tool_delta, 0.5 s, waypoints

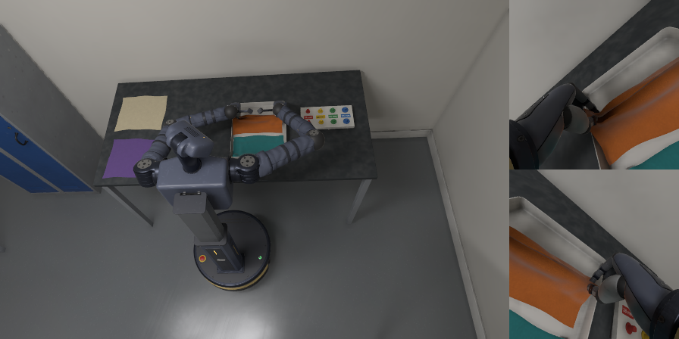R -23 1653 1208, 0 100 3, 1 -3 100, 0, tips 15 41 123, 17 55 123, 6 45 63, -11 43 56, -22 42 51. L -247 1654 1213, 0 100 3, -2 3 -100, 0, tips 8 -42 122, 17 -51 124, 6 -45 63, -10 -43 56, -22 -42 51. Base. Camera 1734, -8 88 46, 100 9 0

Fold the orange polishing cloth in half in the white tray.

R501525454497500500500t502516493i502485493m500500500r500500500l501500500 L499476456503500500500t509482493i504517492m500500500r500500500l501500501 B500500500
